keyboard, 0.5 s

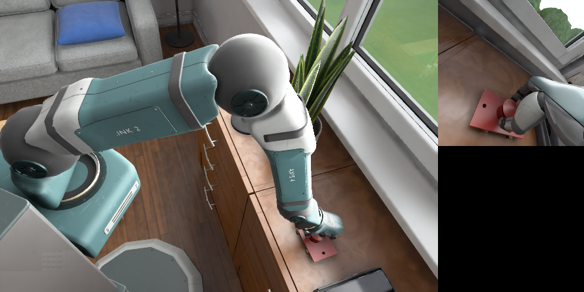R 290 776 283, -1 100 -2, 100 1 -2, 17, tips 15 24 124, 15 67 125, 7 44 69. Base. Camera 810, 3 80 59, 100 -3 0

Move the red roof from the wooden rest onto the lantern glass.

> r18 s1 x15 middle 0 0 -3
